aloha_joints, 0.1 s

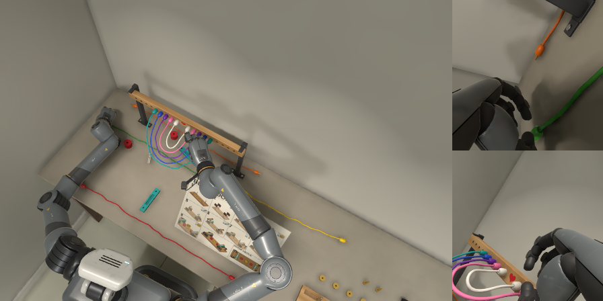R joints 96 65 -78 104 -130 18 -112, 609 68 320, 43 56 -71, 60 41 69, 7, tips 17 30 107, 25 62 109, 6 44 75, -13 40 67. L joints 25 54 -22 75 13 -54 23, 669 567 26, 5 53 -85, -98 -13 -14, 7, tips 17 -30 107, 25 -62 109, 6 -44 75, -13 -41 67. Torso joints 551. Base. Camera 93 -249 1465, 43 14 -89, 43 -90 7
[0.442, 0.943, -0.384, 1.307, 0.224, -0.945, 0.400, 0.07, 0.017, -0.030, 0.107, 0.025, -0.062, 0.109, 0.006, -0.044, 0.075, -0.013, -0.041, 0.067, 1.684, 1.126, -1.355, 1.814, -2.267, 0.308, -1.956, 0.07, 0.017, 0.030, 0.107, 0.025, 0.062, 0.109, 0.006, 0.044, 0.075, -0.013, 0.040, 0.067, 0.551, 0.000, 0.000, 0.000]

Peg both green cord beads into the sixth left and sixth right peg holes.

[0.434, 0.923, -0.396, 1.273, 0.201, -0.902, 0.411, 0.07, 0.017, -0.030, 0.108, 0.025, -0.062, 0.109, 0.006, -0.044, 0.074, -0.013, -0.041, 0.066, 1.684, 1.127, -1.355, 1.815, -2.267, 0.308, -1.956, 0.07, 0.017, 0.030, 0.108, 0.025, 0.062, 0.109, 0.006, 0.043, 0.075, -0.013, 0.041, 0.066, 0.551, 0.000, 0.000, 0.001]
